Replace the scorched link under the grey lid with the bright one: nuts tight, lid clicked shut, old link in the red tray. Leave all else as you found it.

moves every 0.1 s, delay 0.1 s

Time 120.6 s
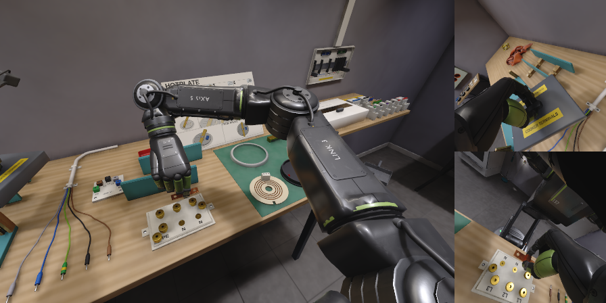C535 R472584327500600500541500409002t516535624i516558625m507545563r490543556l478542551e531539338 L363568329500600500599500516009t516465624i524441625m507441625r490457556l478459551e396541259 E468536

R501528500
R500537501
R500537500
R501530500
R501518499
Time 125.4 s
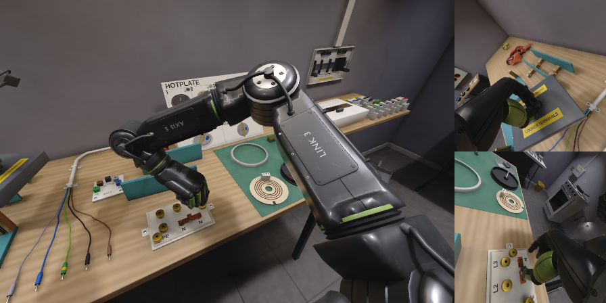C535 R476599332501600500599499485022t515521624i515573625m506543574r490541566l478539560e519527331 L363568329500600500599500516009t516465624i524441625m507441625r490457556l478459551e396541259 E468536

hold
hold
Rt500497501i501504501m500500504
Rt500487502i502515502m499503520
Rt500475501i505525501m498523542
Rt500471498i505524498m498552545
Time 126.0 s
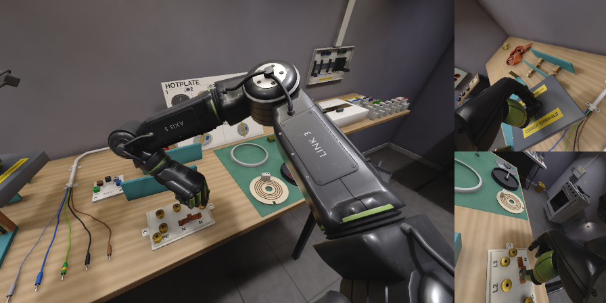C535 R475599332501600500599499485034t515514626i516582627m506543587r490540566l478539560e519527331 L363568329500600500599500515009t516465624i524441625m507441625r490457556l478459551e396541259 E468536

Rt500479497i506519497m501558530
Ri505509497m502542509
Rm502519500
hold
R501499500500499501500t500505501i501496500m500493500
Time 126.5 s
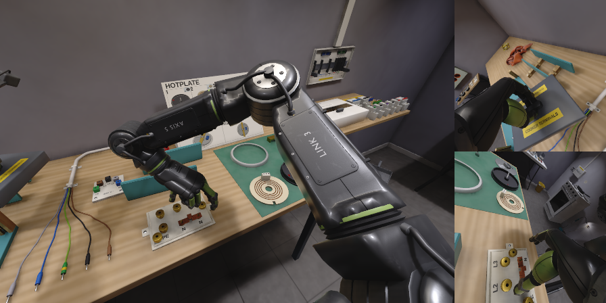C535 R475599332501600500599499485096t515488623i523602626m506605625r490540566l478539560e519527331 L363568329500600500599500516009t516465624i524441625m507441625r490457556l478459551e396541259 E468536

R502500501500494501500t500511501i500491500m500487500
R503501502500487500500t500515501m500488500
R504501503500483500500t500512500m500488500
R504501503500481500500t500511500i500494499m500488500
R504501503500480500500t500512500i500490500m500488500
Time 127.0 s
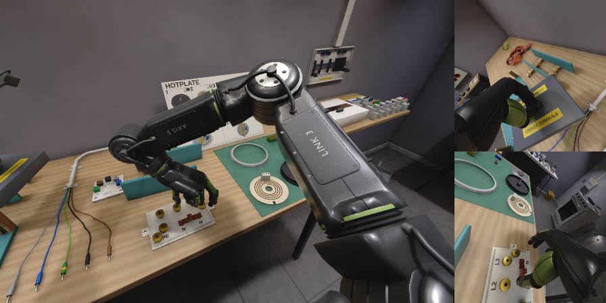C535 R476600333500600500600500504072t515504624i523592626m506590625r490540566l478539560e520526331 L363568329500600500599500516009t516465624i524441625m507441625r490457556l478459551e396541259 E468536

R504501503500480500500t500513500i500489500m500488500e504495499
R504501504500481500500t500511500i500490500m500488500e505495499
R504501504500481500500t500509500i500489500m500489500e506496500
R504502504500480500500t500508500i500488500m500495500
R504501504500480501500t500502500i500494500m500496500
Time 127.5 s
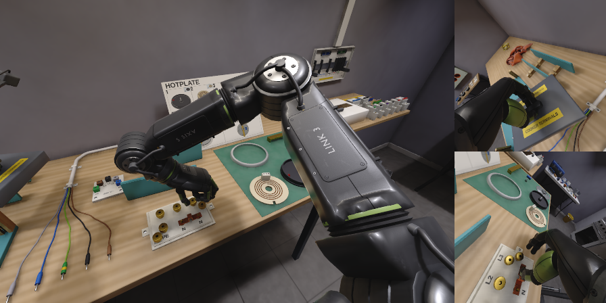C535 R478601336500600500592500540039t515520625i523576626m506571625r490540566l478539560e522524331 L363567329500600500599500516009t516465624i524441625m507441625r490457556l478459551e396541259 E468536

R504501503500481501500t500503500i500495500
R504501503501481500500t500502499i500497499
R504502503501482500500t501508499i500495499m500496499r500500498l500500498
R503501502500485500500t500501500i500499500m500501500r500499500l501500500
R503500501500491500500i500501500m500501500
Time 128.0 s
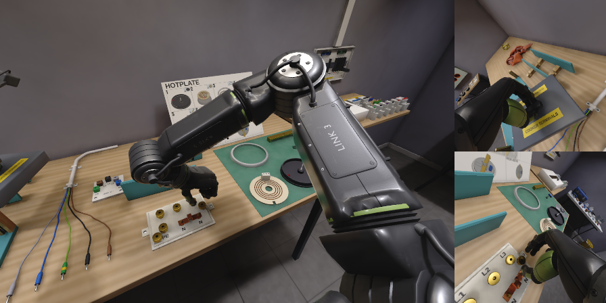C535 R480602338500600500572500569026t515527624i523567625m506567625r490540565l478539559e528523332 L363568329500600500599500515009t516465624i524441625m507441625r490457556l478459551e396541259 E468536

Rr500500501l500500501
Rt500499500
hold
R500500500
R500507500
R500515500
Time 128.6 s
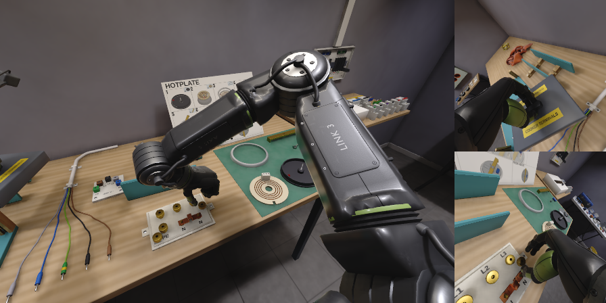C535 R480603338500600500569500573029t515525624i523569625m506569625r490540566l478539560e530523333 L363568329500600500599500516009t516465624i524441625m507441625r490457556l478459551e396541259 E468536

R500517499
R500514499
R501508499
hold
hold
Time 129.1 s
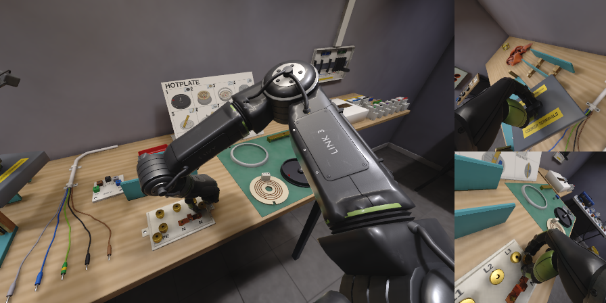C535 R480610338500600500569500573029t515525624i523569625m506569625r490540566l478539560e528527334 L363568329500600500599500515009t516465624i524441625m507441625r490457556l478459551e396541259 E468536

hold
Rt500505500i500496500m500496500
hold
Rm500496500
Rt500504500i500496500m500496500
Rt500504500i500496500m500496500
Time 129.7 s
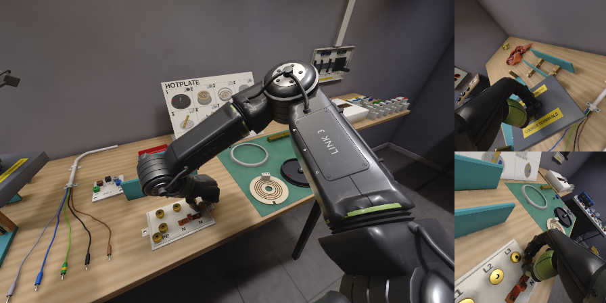C535 R480610338500600500569500573021t515529624i523565625m506565625r490540566l478539560e528527334 L363568329500600500599500516009t516465624i524441625m507441625r490457556l478459551e396541259 E468536

Ri500496500m500495500
Rt500503499i500499499m500499499
Rt501511497i499496499m500496498r500500498l501500498
Rt502519493i499493497m500493496r500500497
Rt502521492i499491497m500491496l501500497
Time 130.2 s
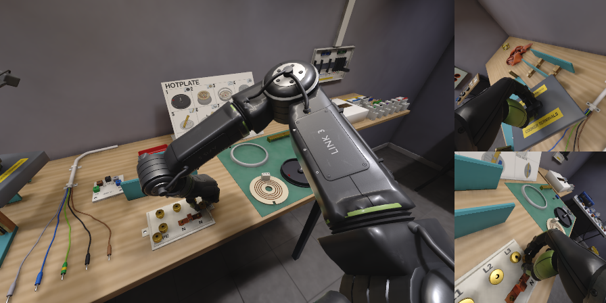C535 R480610338500600500569500573017t515531624i524563625m506563625r490540566l478539559e528527334 L363568329500600500599500516009t516465624i524441625m507441625r490457556l478459551e396541259 E468536

R500498499t501520493i499489497m499490496r500500497
R500492499t501518494r500500497l501500497
R500485499
R501482499500499500500m500490496r500500497l500500498
R501484498500496500500t501519493l500500498
